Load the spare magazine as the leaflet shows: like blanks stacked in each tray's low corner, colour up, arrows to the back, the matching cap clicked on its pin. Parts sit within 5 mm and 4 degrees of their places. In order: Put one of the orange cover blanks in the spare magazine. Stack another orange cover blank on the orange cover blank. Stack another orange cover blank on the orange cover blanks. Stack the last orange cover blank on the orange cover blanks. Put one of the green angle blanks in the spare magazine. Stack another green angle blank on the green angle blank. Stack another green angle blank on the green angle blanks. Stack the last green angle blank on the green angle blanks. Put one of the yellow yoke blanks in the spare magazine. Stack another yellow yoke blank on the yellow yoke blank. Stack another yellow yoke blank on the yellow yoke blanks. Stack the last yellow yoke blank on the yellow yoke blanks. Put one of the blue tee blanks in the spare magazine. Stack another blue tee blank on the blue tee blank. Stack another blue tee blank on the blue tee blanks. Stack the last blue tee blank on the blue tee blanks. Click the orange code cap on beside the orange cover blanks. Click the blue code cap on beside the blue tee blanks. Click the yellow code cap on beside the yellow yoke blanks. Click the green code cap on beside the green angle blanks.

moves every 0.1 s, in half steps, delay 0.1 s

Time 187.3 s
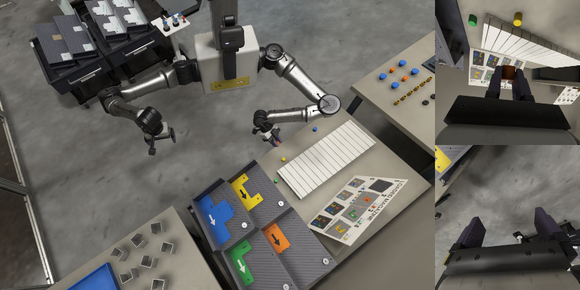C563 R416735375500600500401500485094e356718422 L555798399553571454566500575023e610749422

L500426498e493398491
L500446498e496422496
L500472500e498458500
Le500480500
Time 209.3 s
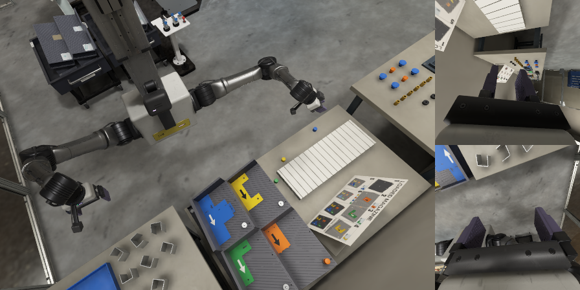C563 R371705299500600500412500453094e310697339 L603751424570571503495500600035e545753491

hold
hold
hold
hold
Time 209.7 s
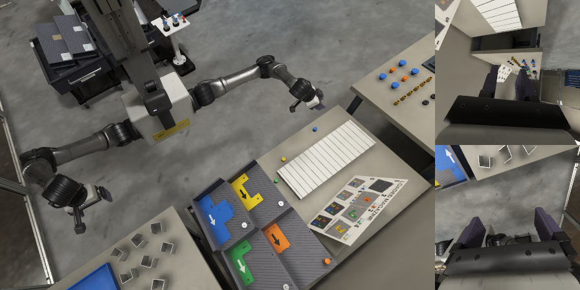C563 R373705298500600500412500452094e311697337 L603751426570571504494500600035e543753493

hold
hold
hold
L504492504496494504500
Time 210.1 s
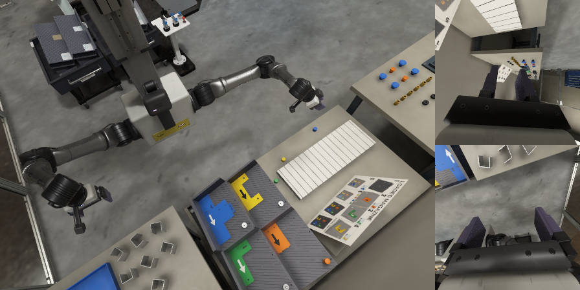C563 R372705298500600500412500452094e311697337 L602751426570571504494500600035e542753493

L511488509493486511500
L517496515489478515500
L519512516488472519500
L522536518488468521500
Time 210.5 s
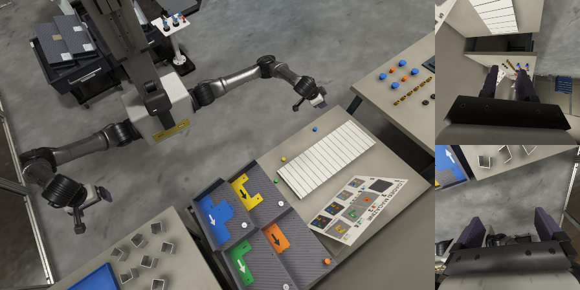C563 R372705298500600500412500452094e311697336 L605751428564577507483505598035e543751491

L522558518488468521500
L522584520486468521500
L520600518486468521500
L520608520486468521500
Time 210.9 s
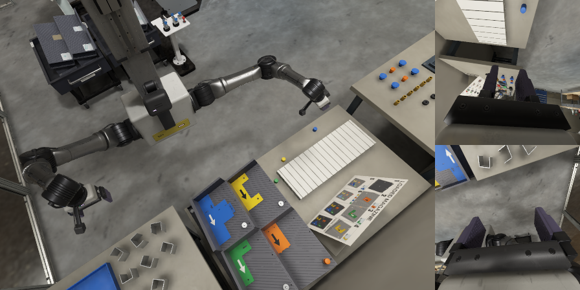C563 R372705298500600500412500452094e311697336 L610767433547587513457510590035e544752490

L522610518486470521500
L522612518486470521500
L521610516486468521500
L521610516486468521500
